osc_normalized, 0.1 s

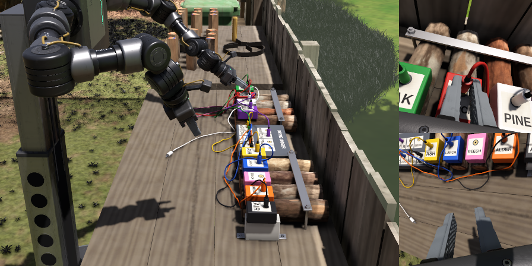R 477 -401 1145, 33 41 -85, 33 -89 -30, 27. L 668 407 981, 82 0 -58, 0 -100 0, 13. Base. Camera 537 -1652 1701, -3 91 -42, 100 4 0

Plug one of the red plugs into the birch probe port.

[0.000, 0.000, 0.000, 0.000, 0.000, 0.000, 0.52, 0.000, 0.000, -0.010, 0.000, 0.000, 0.000, 1.00, 0.000, 0.000, 0.000]
